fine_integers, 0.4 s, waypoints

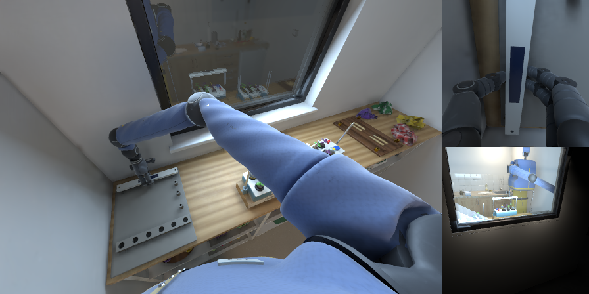R 725 320 46, 0 0 -100, -98 -17 0, 34, tips 0 -28 176, 15 28 178, -15 28 178. Base. Camera 137 -15 886, 66 -14 -74, -21 -98 0
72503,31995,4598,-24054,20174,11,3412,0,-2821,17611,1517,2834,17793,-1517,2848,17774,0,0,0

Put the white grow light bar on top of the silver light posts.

71046,18626,9161,-24213,20133,41,1918,0,-794,16932,1517,1139,17295,-1517,1251,17274,-4,0,1
